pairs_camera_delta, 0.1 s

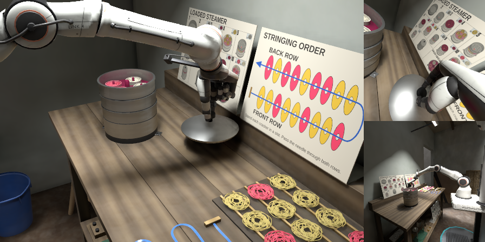R 92 -31 1137, 2 89 46, 35 -43 83, 15, tips 21 40 177, 22 90 178, 9 62 90, -14 59 81, -31 59 73. Base. Camera 613, -1 -89 -45

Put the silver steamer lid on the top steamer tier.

position x=-3 y=-47 z=-23 rotation rx=-0.1 ry=-0.1 rz=+0.2 grip=-14 thumb thumb_x=+2 thumb_y=+20 thumb_z=-5 index index_x=+3 index_y=-19 index_z=-5 middle middle_x=+0 middle_y=+1 middle_z=-1 ring ring_x=-1 ring_y=+1 ring_z=-1 little little_x=+0 little_y=+0 little_z=+0 | base forward=+0 left=+0 turn_left=+0.0
